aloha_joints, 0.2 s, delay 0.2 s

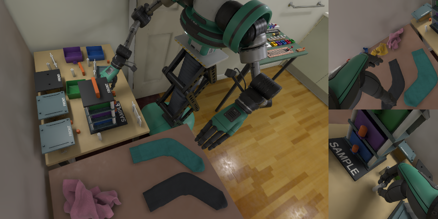R joints 28 35 -52 98 16 -59 44, 498 -114 852, 3 1 -100, 99 16 3, 6, tips 15 37 123, 24 58 125, 6 58 124, -10 41 57, -22 41 51. L joints -2 43 36 125 54 -97 2, 381 431 1108, 0 0 -100, -100 0 0, 96, tips 15 12 123, 21 -106 124, 4 -106 126, -13 -107 122, -28 -104 102. Torso joints 366. Base. Camera 752 502 1599, -47 -38 -80, -78 60 18
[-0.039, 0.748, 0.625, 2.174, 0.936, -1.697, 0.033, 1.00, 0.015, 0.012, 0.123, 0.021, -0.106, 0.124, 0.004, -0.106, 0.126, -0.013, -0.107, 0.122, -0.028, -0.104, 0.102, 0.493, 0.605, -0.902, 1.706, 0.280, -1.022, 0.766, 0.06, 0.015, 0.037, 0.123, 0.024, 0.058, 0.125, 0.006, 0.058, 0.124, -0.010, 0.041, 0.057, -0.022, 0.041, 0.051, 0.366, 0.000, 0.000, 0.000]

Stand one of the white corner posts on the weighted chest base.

[-0.039, 0.748, 0.625, 2.175, 0.937, -1.697, 0.033, 1.00, 0.015, 0.012, 0.123, 0.021, -0.106, 0.124, 0.004, -0.106, 0.126, -0.013, -0.107, 0.122, -0.028, -0.104, 0.102, 0.446, 0.656, -0.839, 1.856, 0.211, -1.195, 0.929, 0.00, 0.016, 0.050, 0.119, 0.023, 0.051, 0.122, 0.006, 0.053, 0.122, -0.010, 0.043, 0.056, -0.021, 0.041, 0.051, 0.366, 0.000, 0.000, 0.000]
